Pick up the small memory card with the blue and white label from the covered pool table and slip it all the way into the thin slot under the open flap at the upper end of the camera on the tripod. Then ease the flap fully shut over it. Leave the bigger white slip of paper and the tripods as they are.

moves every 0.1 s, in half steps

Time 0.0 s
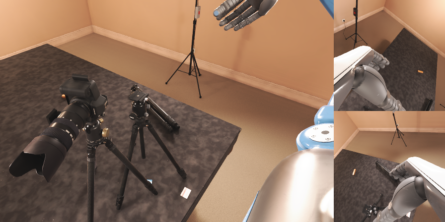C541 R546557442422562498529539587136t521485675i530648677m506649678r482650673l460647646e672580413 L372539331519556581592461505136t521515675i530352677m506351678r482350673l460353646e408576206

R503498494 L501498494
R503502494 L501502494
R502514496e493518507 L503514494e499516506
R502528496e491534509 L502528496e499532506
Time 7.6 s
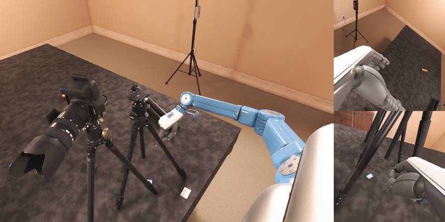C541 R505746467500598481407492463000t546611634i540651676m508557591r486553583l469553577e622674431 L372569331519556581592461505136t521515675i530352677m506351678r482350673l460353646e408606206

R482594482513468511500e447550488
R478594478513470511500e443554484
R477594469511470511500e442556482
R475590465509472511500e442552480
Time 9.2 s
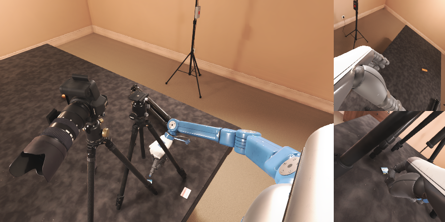C541 R491786453490599491428486432000t546611634i540651676m508557591r486553583l469553577e600696422 L372569331519556581592461505136t521515675i530352677m506351678r482350673l460353646e408606206

R497500490
R497500488
R497498488
R497498488
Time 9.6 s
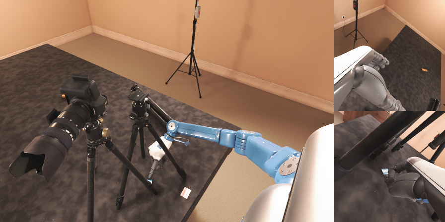C541 R490787451490599491428486432000t546611634i540651676m508557591r486553583l469553577e601696421 L372569331519556581592461505136t521515675i530352677m506351678r482350673l460353646e408606206

R497500488
R497500488
R497500488
R497500488
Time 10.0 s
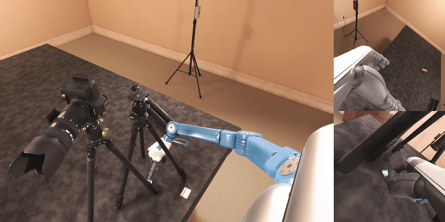C541 R489787449490599491428486432000t546611634i540651676m508557591r486553583l469553577e601697421 L372569331519556581592461505136t521515675i530352677m506351678r482350673l460353646e408606206

R497500488
R497502490
R497504492
R499506494
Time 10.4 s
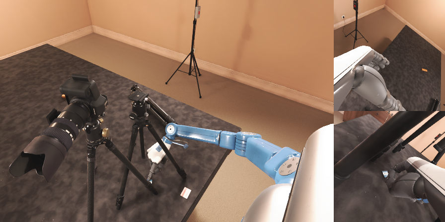C541 R488788447490599491428486432000t546611634i540651676m508557591r486553583l469553577e601698420 L372569331519556581592461505136t521515675i530352677m506351678r482350673l460353646e408606206

R500508496
R502508496
R502506496
R500504498
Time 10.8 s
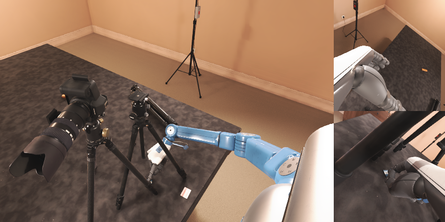C541 R488791447490599491428486432000t546611634i540651676m508557591r486553583l469553577e600699419 L372569331519556581592461505136t521515675i530352677m506351678r482350673l460353646e408606206

R500502498
R500502498
R502504498
R502506498i501505497
